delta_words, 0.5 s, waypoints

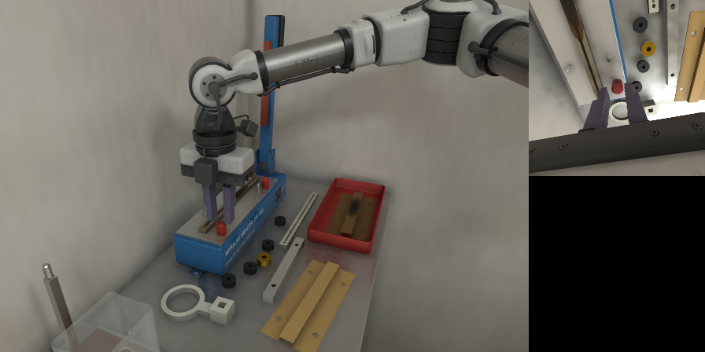R -76 319 518, 0 100 0, 92 0 -38, 23. Base. Camera 428, 0 43 90, 100 0 0

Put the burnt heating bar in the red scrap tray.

R right 9 up 23 away 91 B500500500
